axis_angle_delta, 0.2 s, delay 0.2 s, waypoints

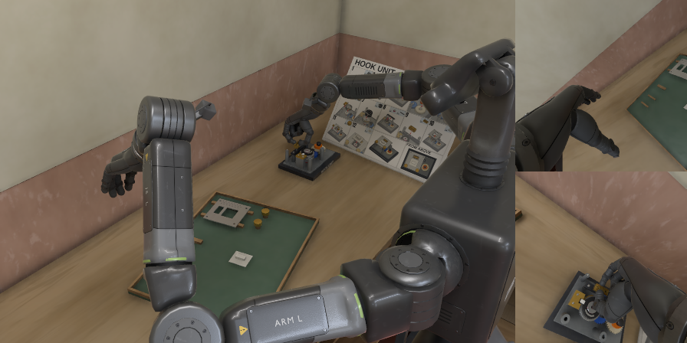R 617 -354 70, -12 12 -99, 99 5 -12, 3, tips 18 34 107, 19 57 108, 6 45 63, -10 43 56, -22 41 51. L 480 333 326, 0 0 -100, -100 0 0, 96, tips 15 12 123, 21 -106 124, 4 -106 125, -13 -107 122, -28 -104 102. Base. Camera -126 750 845, 53 -65 -55, -78 -63 -1

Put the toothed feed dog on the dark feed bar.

right position: 0.0 0.0 -0.8; rotation: -0.75 -0.20 -0.63 0.5; gripper: 0.0; thumb: 0.0 0.5 -0.3; index: 0.1 -0.4 -0.2; middle: 0.0 -0.1 0.1; ring: 0.0 -0.1 0.1; little: 0.0 0.0 0.0
left position: 0.0 0.1 0.0; rotation: 0.74 0.34 0.58 0.2
base: 0.0 0.0 0.0
